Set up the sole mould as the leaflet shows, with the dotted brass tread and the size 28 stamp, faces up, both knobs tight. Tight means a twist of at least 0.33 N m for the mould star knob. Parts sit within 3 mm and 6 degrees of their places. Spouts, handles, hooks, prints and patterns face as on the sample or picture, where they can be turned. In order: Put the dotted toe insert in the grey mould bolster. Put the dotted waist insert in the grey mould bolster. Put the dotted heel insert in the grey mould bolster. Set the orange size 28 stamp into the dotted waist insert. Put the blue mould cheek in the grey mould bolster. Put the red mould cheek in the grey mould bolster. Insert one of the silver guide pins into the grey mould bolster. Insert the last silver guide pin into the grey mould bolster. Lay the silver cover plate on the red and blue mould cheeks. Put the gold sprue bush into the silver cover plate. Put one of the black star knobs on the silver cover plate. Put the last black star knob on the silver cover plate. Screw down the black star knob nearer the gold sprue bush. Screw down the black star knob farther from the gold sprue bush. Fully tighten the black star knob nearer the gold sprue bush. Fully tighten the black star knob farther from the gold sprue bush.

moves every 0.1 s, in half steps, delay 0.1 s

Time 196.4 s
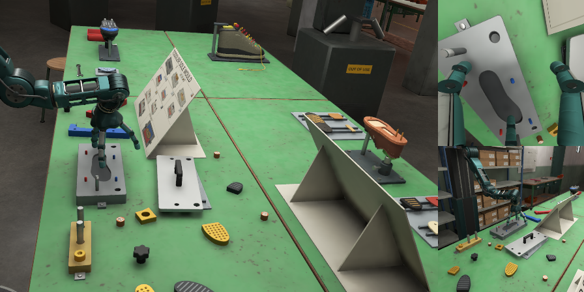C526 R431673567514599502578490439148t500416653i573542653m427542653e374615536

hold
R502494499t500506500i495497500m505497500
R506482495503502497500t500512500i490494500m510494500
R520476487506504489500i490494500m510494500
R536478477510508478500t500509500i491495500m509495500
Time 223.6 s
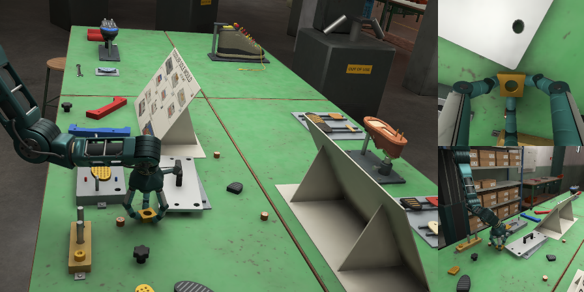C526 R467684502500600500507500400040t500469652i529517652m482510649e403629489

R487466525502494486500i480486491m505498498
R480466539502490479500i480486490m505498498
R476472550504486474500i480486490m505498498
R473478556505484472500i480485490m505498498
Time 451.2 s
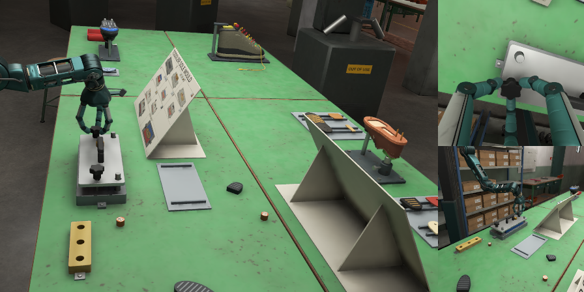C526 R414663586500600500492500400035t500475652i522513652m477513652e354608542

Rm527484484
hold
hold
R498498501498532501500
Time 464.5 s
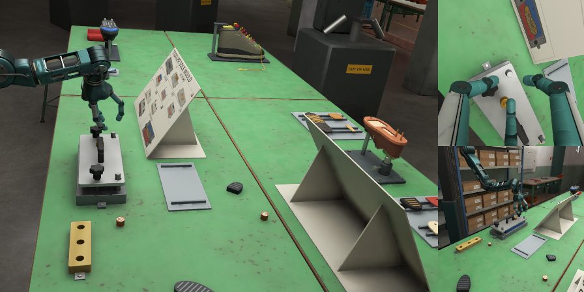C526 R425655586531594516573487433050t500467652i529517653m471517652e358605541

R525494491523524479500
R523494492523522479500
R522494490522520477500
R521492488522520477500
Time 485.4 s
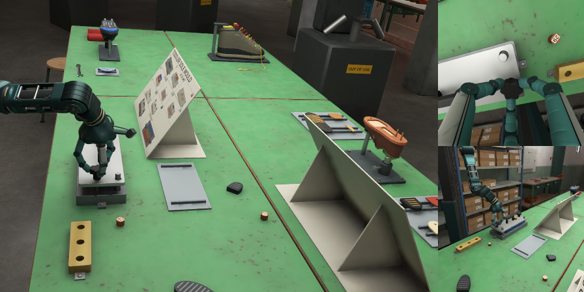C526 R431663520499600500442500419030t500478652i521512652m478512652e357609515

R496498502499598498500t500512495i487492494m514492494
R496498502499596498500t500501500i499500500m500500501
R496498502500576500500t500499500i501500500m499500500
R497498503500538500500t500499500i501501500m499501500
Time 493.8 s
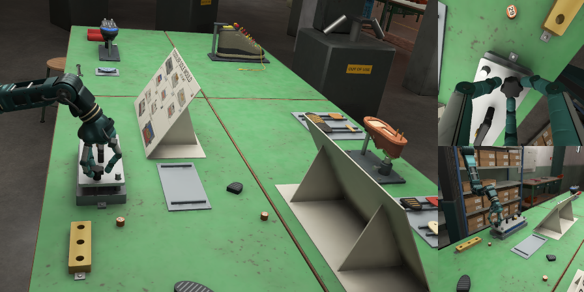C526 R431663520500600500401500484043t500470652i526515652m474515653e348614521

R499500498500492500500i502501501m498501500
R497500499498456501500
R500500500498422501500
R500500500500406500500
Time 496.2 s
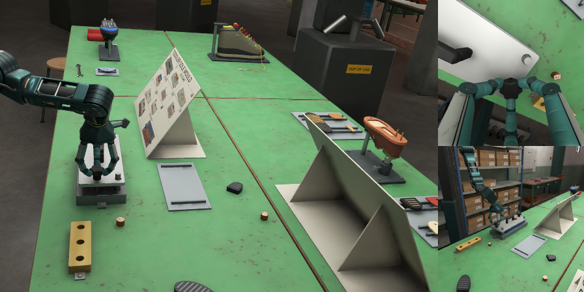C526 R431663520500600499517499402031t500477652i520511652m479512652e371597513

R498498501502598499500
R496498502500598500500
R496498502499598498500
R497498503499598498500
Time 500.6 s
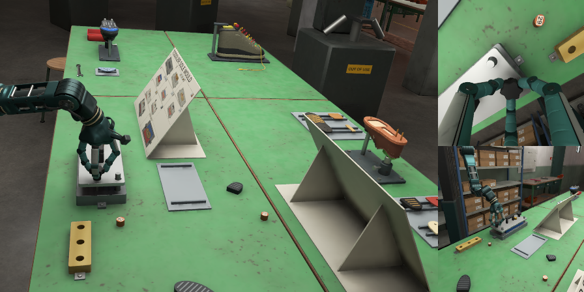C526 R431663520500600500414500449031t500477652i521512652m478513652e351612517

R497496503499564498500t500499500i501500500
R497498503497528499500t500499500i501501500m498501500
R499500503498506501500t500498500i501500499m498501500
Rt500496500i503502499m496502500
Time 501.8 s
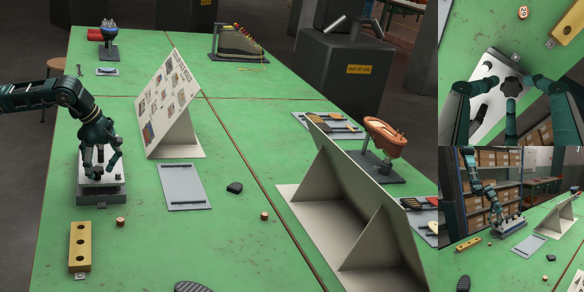C526 R430663520500600500409500458049t500467652i529517652m471517652e348614519

R504498498500404500500
R502498499500404500500
R500498500500404500500
R500500500500404500500
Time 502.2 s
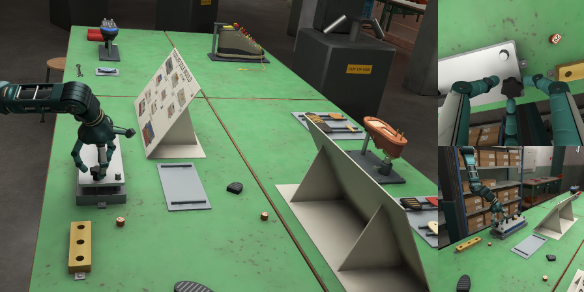C526 R430663520500600499459499409049t500467652i529517652m471517652e356609515

R502500499500404500500
R502500499500404500500
R503498501500404500500t500505500i496498500m504498500
R501498502501404502500
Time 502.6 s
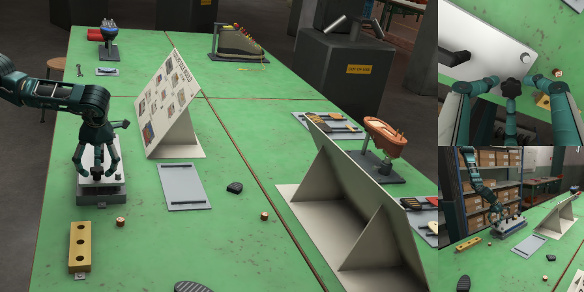C526 R430663520501600499536499407048t500468652i529517652m472516652e372595513

R499498503501426502500t500505500i496498500m504498500
R498500501500464500500t500505500i496498500m504498500
Rt500505500i496498500m504498500
Rt500505500i496498500m504498500
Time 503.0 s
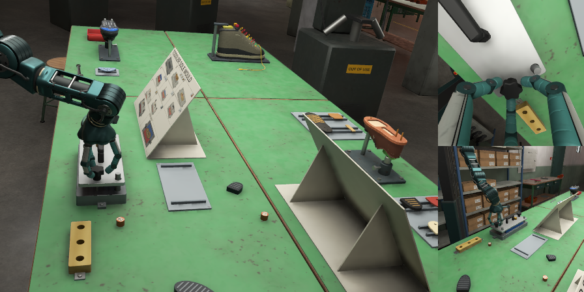C526 R430663520500600500565500424037t500475653i524514652m476514652e379587514

Rt500500499i496498500m499500500
Rt500499500i496497500
R500502500500522500500t500509497i491495496m510494496
R500502500500558500500t500516494i483490491m519489491
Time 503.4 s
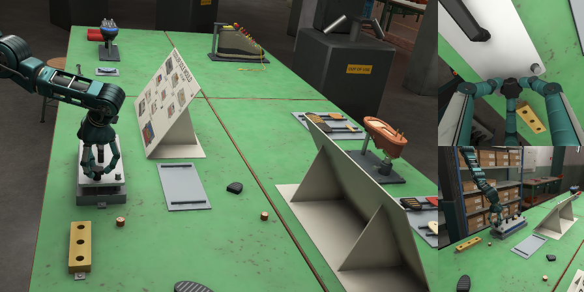C526 R431663520500600500564500423036t500474652i522512653m476514653e379587514

R499500498500586500500
R497500499500596500500t500516493i483490490m520489490
R497500499500598500500t500518492i480489489m522487489
R498500501500598500500t500520491i478487487m524486487
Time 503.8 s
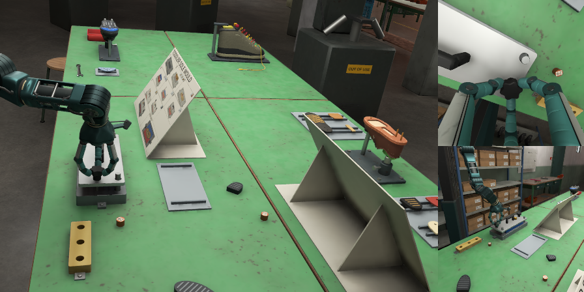C526 R431663520500600499508499400032t500477652i520512652m478513652e369599513

R498500501502596499500t500522489i475486485m527485485
R496498502501596497500
R496498502499596498500
R496498502500598500500
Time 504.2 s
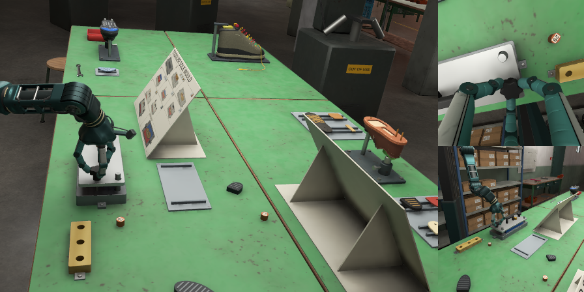C526 R431663520500600500441500419031t500477652i520512652m478513652e357609515

R496498502500598500500
R497498503500596500500
R497498503499574498500
R497498503499538498500
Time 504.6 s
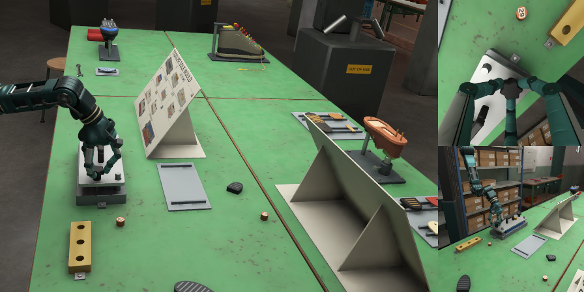C526 R431663520499600501403499476031t500477652i520512652m478513652e349614519

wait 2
Rt500517493i481489490m520489490
Rt500506498i493496497m507496497
Rt500499500i501500500m499500500
Rt500499500
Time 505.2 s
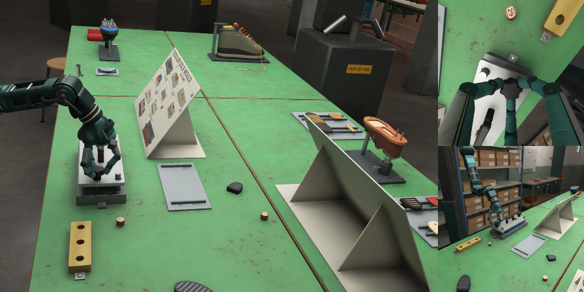C526 R431663520500600500401500485032t500476652i521512652m478513652e348615520

Rt500498500i501501500m499501500
Ri501501500m498501500
Rt500494500i504502500m495503500
Rt500493499i506503499
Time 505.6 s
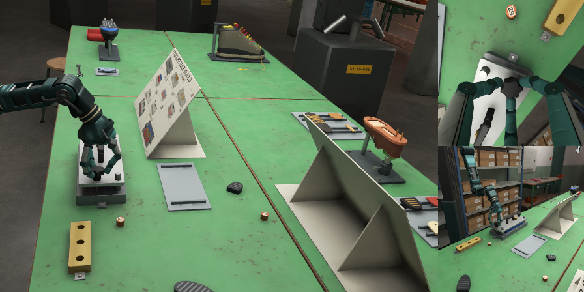C526 R431663520500600500401500485038t500474653i524514653m476514652e348614521

Rt500494500i506503500
R500500500i503502500
hold
hold
R500486500
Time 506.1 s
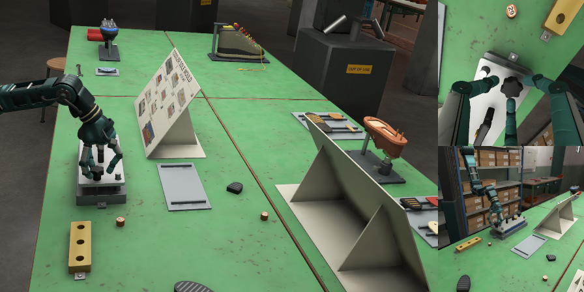C526 R430663520500600500401500485049t500467653i529517652m472516652e348614521

R499474503t500499500m499501500
R499468512499496492500
R495470524500490485500
R494474536501486478500
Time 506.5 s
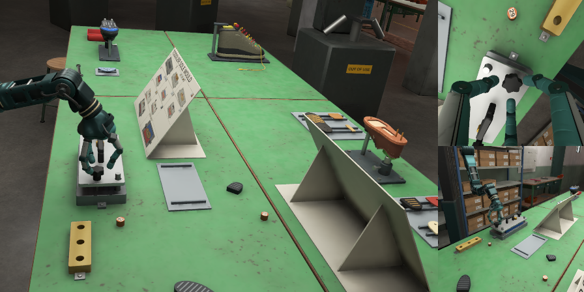C526 R431659521502600500401502484050t500466653i529517652m471517652e347615521

R493478543500482471500
R493480547500482470500
R493482547500482470500
R494484546500482470500
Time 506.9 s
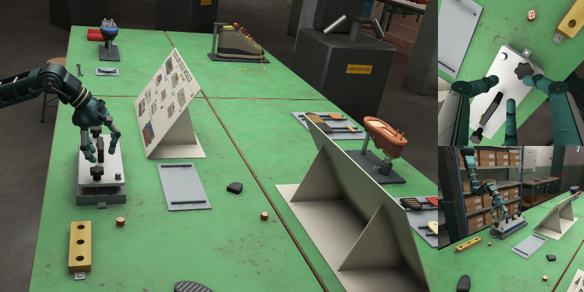C526 R430654530521598501406521472050t500466653i529517652m471517652e337619523

R494484544501482469500
R495484544501482469500
R494484544501484469500
R493484543503484468500
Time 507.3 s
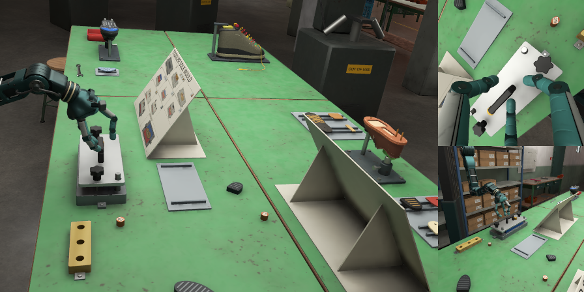C526 R429650540543590506418541460051t500466653i529517652m471517652e326622524

R492484541503484468500
R493482538503486468500
R493482538505486467500
R492482536505488467500
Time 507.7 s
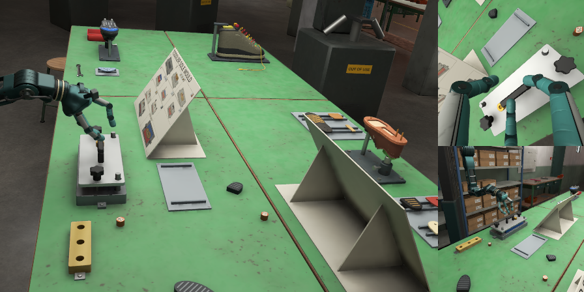C526 R428646549562578513435560453051t500466653i529517652m471517652e317624524

R491484535504490470500
R493486529504492479500
R495492522498488486500
R497496512468468483500
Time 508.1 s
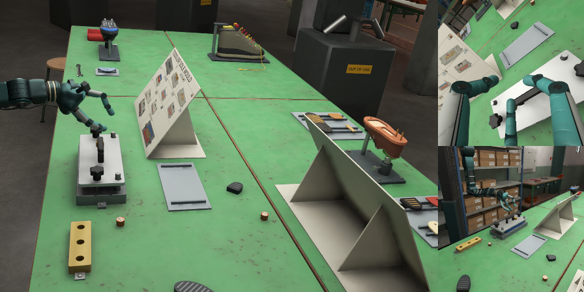C526 R427642556575563521452573451051t500466653i529517652m471517652e310624523

R500498504438448479500
R503496501421438476500
R502500499418436478500
R501500497418436478500
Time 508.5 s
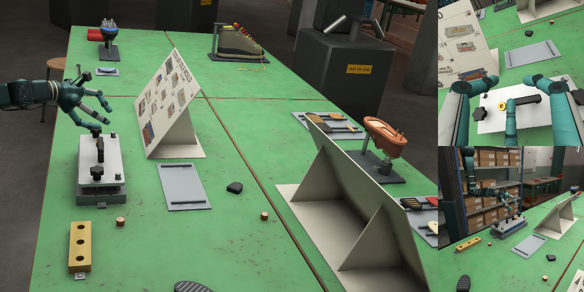C526 R426641558577560522484552416051t500466653i529517652m471517652e314624523

R500500500420436477500
R500500500420436477500
R500502500419438479500
R500500500419438479500
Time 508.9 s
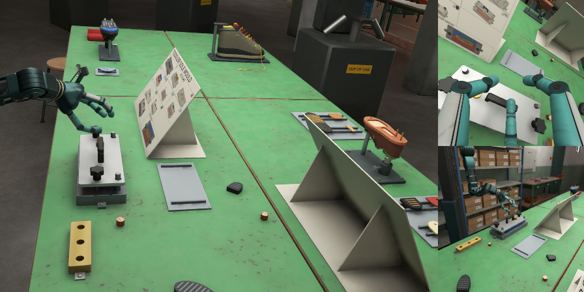C526 R426641558578559523532494406051t500466653i529517652m471517652e324623524

R498500501418436478500
R498500501418436478500
R498500501419438479500
R501500502419438479500
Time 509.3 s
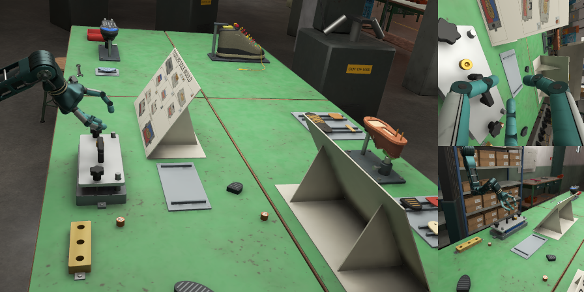C526 R426641558577559523562439450051t500466653i529517652m471517652e332621526

R501500502420438477500
R500500500420438477500
R500500500418438478500
R500500500417438476500
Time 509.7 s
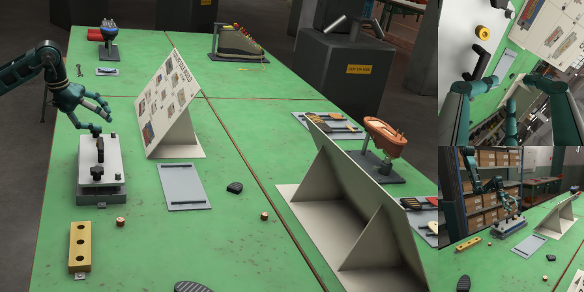C526 R426641558577560523552421532051t500466653i529517652m471517652e334620531

R498500501419438475500
R497500499417438476500
R499500498417438476500
R500500500420438477500
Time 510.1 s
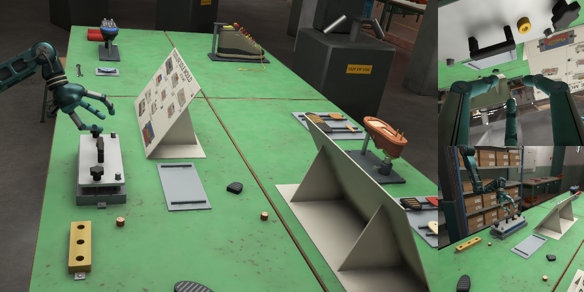C526 R426641558577560523516447583051t500466653i529517652m471517652e329621532

R500500500420438477500
R499500498419436475500
R499500498419436475500
R500500500419438475500
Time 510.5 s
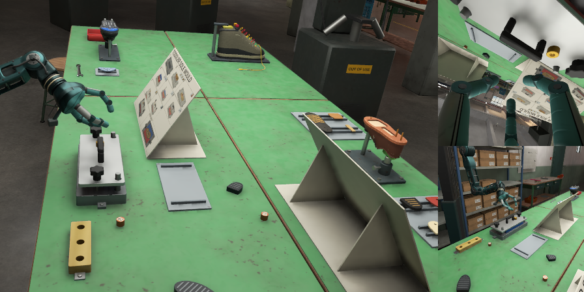C526 R426641558576560523462513592051t500466653i529517652m471517652e318623528

R500500500419438475500
R498500501421436476500
R499500503427440478500
R496498515454458485500
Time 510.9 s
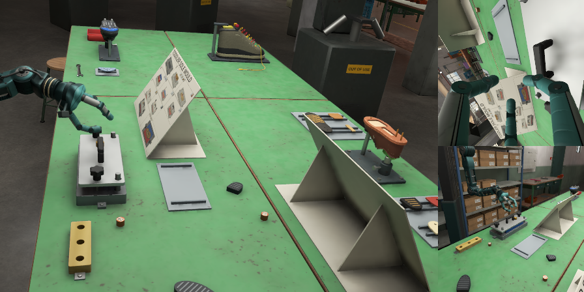C526 R426641558576561523437560550051t500466653i529517652m471517652e312624524

R493498527481480497500
R490502535492490512500
R489508538494490525500
R487514539490488531500
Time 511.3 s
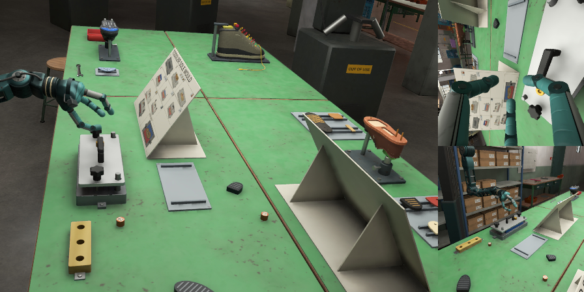C526 R425641562573564524431569522051t500466653i529517652m471517652e311624524

R487516539486488533500
R488516536484486533500
R489516534483486532500
R489516534483486530500
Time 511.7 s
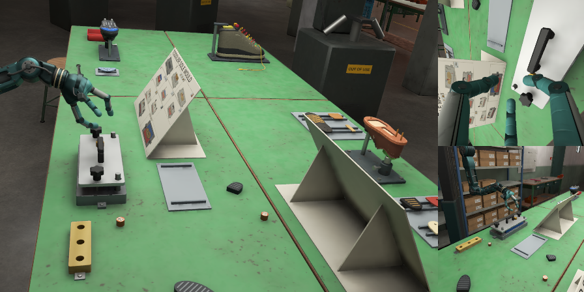C526 R421646571551583522414551507051t500466653i529517652m471517652e321623530

R489516534483486530500
R490516531483486532500
R490516531483484532500
R490518531483484530500
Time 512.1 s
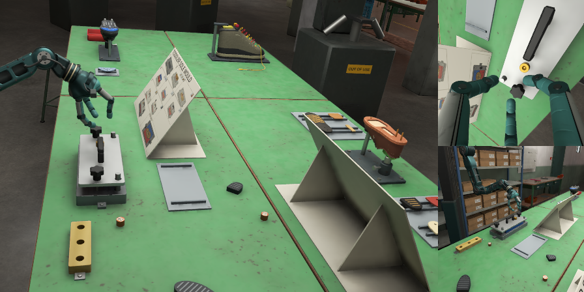C526 R418649577532593516406533494051t500466653i529517652m471517652e329621535

R491518533483486530500
R490520531484486527500
R492522530485486526500
R492524521488490518500
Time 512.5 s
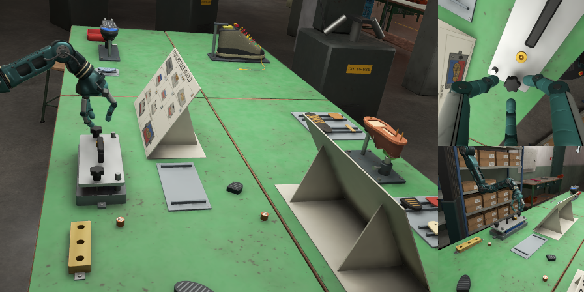C526 R415653584510599506403511480051t500466653i529517652m471517652e339616542

R496520511494494511500
R497512503
hold
hold
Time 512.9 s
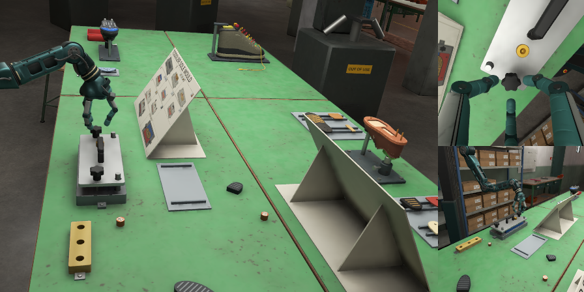C526 R414658587500600500403500475051t500466653i529517652m471517652e343613546

hold
R500512500500502500500
R500524500
R500528500
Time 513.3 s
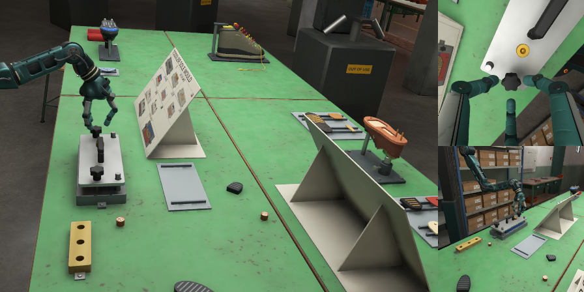C526 R414658587500600500403500475051t500466653i529517652m471517652e343613546

R500524500
R500514500
hold
hold
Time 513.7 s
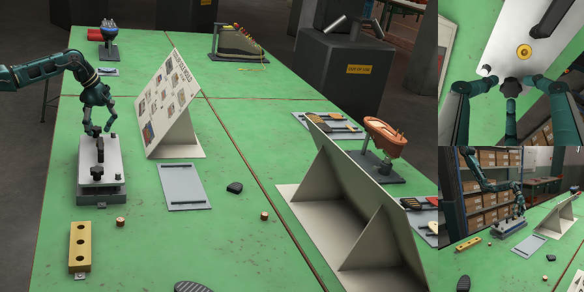C526 R414663587499600500403500476051t500466653i529517652m471517652e343613545

Rt500503500i498499500m502499500
Rt500505500i496498500m504498500
Rt500505500
Rt500505500i496498500m504498500
Rt500505500i496498500m504498500
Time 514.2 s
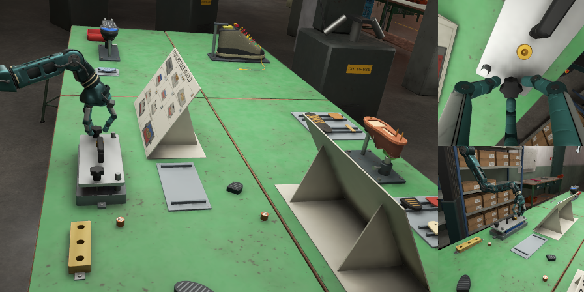C526 R414663587500600500403500476043t500471653i526515652m474515652e343614545

Rt500505500i496498500m504498500
Rt500505500i496498500m504498500
Rt500500499i496498500m504498500
Rt500500499i501500500m504498500
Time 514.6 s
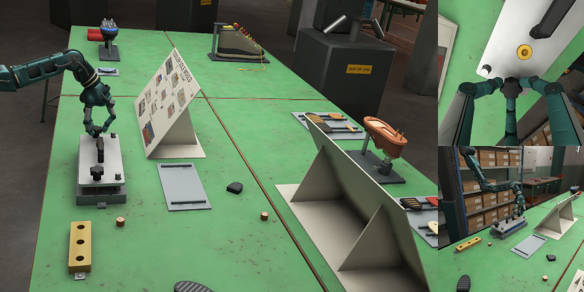C526 R414663587500600500403500476034t500475653i523513653m478513652e343614545

Rt500506498i495497498m504498498
Rt500515495i485491493m514492493
Rt500519493i480488490m518489490
Rt500517493
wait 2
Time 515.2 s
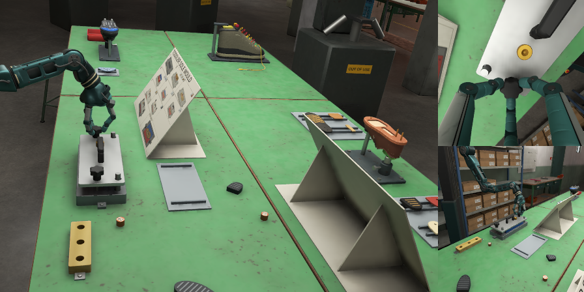C526 R414663587500600500403500476031t500476652i522512652m480512652e343614545

R499500498500544500500
R499500498500588500500
R498500501498606501500t500517493i480488490m519489490
R498500501498606501500t500519491i478487487m521488488
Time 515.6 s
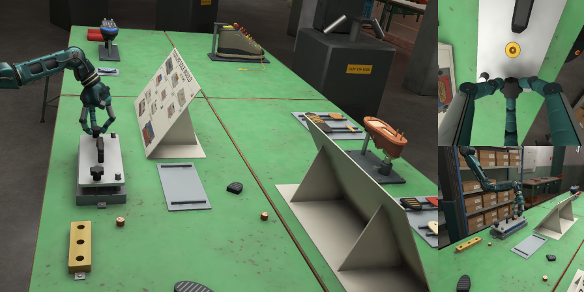C526 R414663587500600500401500516031t500476652i521512652m480512652e344612548

R498500501500606500500t500521490i475485485m524486486
R498500501500606500500t500522489i474484484m525486485
R498500501501606502500
R498498501501600502500
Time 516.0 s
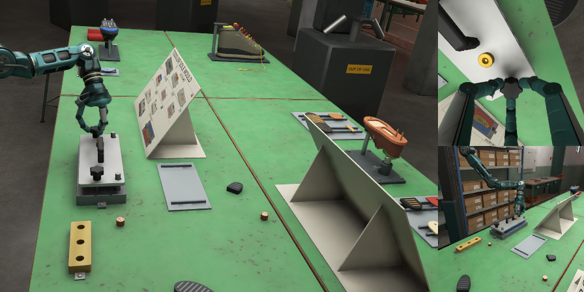C526 R414664586500600501450500586030t500477652i521512652m480512652e354601560

R498498501498564501500
hold
Rt500519491i477486487m522487487
Rt500517493i481488490m518489490
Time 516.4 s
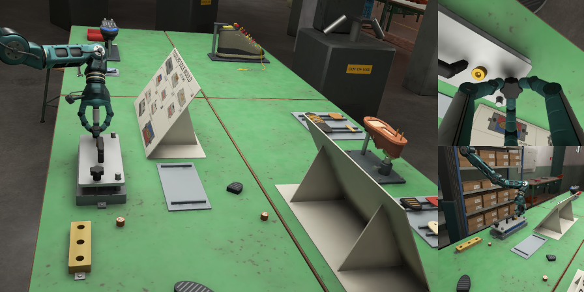C526 R414663586500600499476501597030t500477652i521512652m480512652e359595563

R498498501502506499500t500520491i477486487m522487487
R498500501503536501500t500522490i474484485m525485485
R499500503503564501500i474484484
R498498501500552500500i475484484
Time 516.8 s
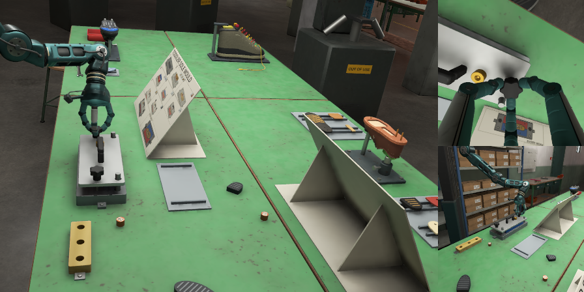C526 R414664586500600500493500600030t500477652i521512652m480512652e361592564

R498498501500522500500t500520491i477486487m522487487
Rt500522490i475484485m525485485
Rt500520491i477485487m522487487
Rt500516493i481488490m518489490
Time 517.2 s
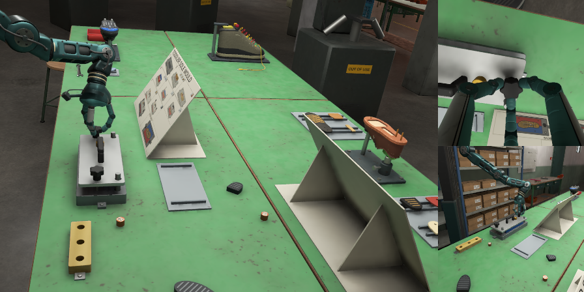C526 R414663586500600500510500599030t500477652i521512652m480512652e365586566

Rt500506498i493495497m507496497
Rt500499500i501500500m499500500
Rt500499500
Rt500498500i501501500m499501500
Rt500498500i502501500m499501500
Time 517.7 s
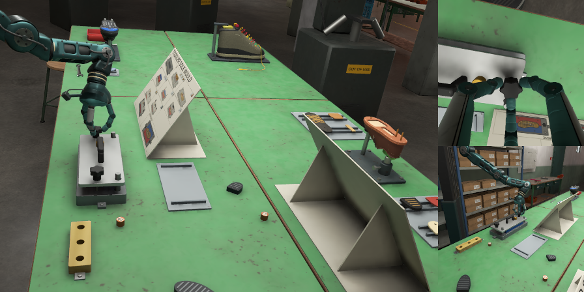C526 R414663586500600500510500599035t500474653i523513652m478513652e366586566

Rt500495500i504503500m496502500
Rt500493500i505503500m493504500
Rm494503500
Rt500497500m497502500
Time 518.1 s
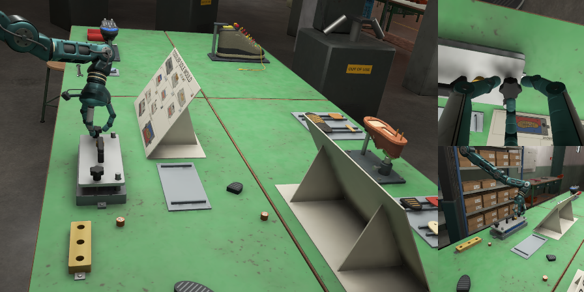C526 R414663587500600500510500600045t500468653i527515652m473515652e365586566

R500500500500496500500
R500500500500466500500
R500500500500432500500
R498500501500408500500i501500500
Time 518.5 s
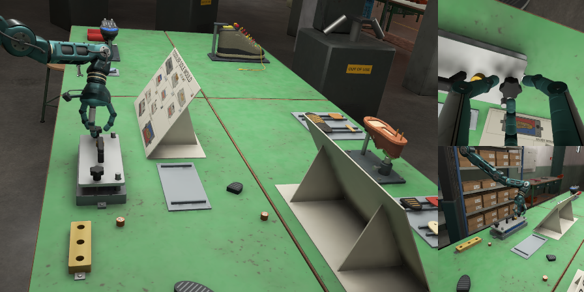C526 R414663586500600500493500600049t500467653i528516652m471516652e363589565

R498500501500396500500
R499500498499392498500
R499500498499390498500
R500500500500388500500
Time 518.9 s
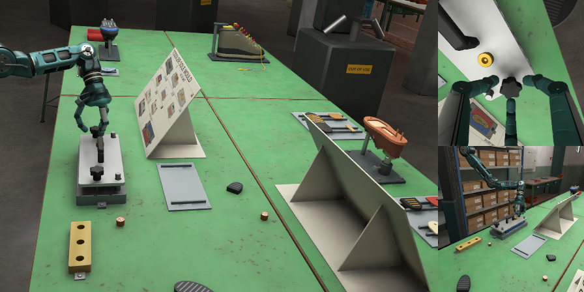C526 R414663587500600500426500568049t500467653i529516652m471516652e352604558

R500500500500390500500
R499500498500390500500
R499500498502390499500
R501498497501414497500
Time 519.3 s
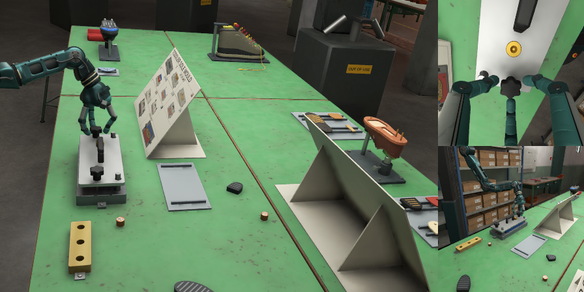C526 R414663587499600500400499492049t500467653i529516652m471516652e344612548

R504500498501458497500
R502500499500488500500
hold
R500500500t500503499i498499499m502499499
